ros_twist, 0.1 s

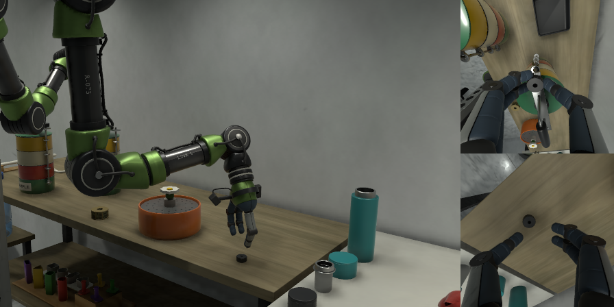R 397 -400 869, 16 10 -98, 49 86 17, 45, tips 0 -32 145, 12 31 147, -12 31 147. L 569 426 1065, 0 0 -100, 96 -28 0, 16, tips 0 16 146, 12 -15 147, -12 -19 147. Base. Camera -538 -1051 1322, 79 58 -21, 60 -80 2

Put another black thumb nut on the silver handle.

right_twist: {linear: {x: -0.011, y: -0.008, z: -0.008}, angular: {x: -0.31, y: 0.30, z: 0.52}}
right_gripper: {position: 0.046}
right_thumb: {thumb_x: 0.000, thumb_y: 0.000, thumb_z: 0.000}
right_index: {index_x: 0.000, index_y: 0.000, index_z: 0.000}
right_middle: {middle_x: 0.000, middle_y: 0.000, middle_z: 0.000}
left_twist: {linear: {x: 0.000, y: 0.000, z: 0.000}, angular: {x: 0.00, y: 0.00, z: 0.00}}
left_gripper: {position: 0.002}
left_thumb: {thumb_x: 0.000, thumb_y: 0.000, thumb_z: 0.000}
left_index: {index_x: 0.000, index_y: 0.000, index_z: 0.000}
left_middle: {middle_x: 0.000, middle_y: 0.000, middle_z: 0.000}
cmd_vel: {linear: {x: 0.000, y: 0.000}, angular: {z: 0.00}}
